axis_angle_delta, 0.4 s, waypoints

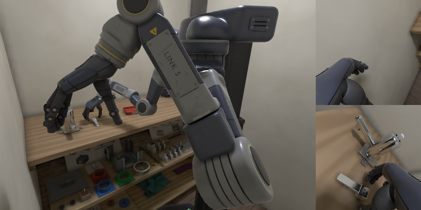R 529 -373 35, 11 -18 -98, 86 51 0, 53, tips 15 13 124, 23 80 125, 7 81 125, -10 40 66, -21 39 60. L 361 337 326, 0 0 -100, -100 0 0, 96, tips 15 12 123, 21 -106 124, 4 -106 125, -13 -107 122, -28 -104 102. Base. Camera 263 684 480, -12 -94 -33, -99 12 1

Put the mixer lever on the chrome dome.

right position: 0.0 -0.1 -1.4; rotation: -0.15 -0.81 -0.56 0.1; gripper: 4.0; thumb: 0.0 0.6 0.0; index: 0.0 -0.8 0.0; middle: 0.0 -0.8 0.0; ring: 0.0 0.0 0.0; little: 0.0 0.0 0.0
left position: 0.0 0.0 0.0; rotation: 0.41 -0.91 -0.01 0.1
base: 0.0 0.0 0.0
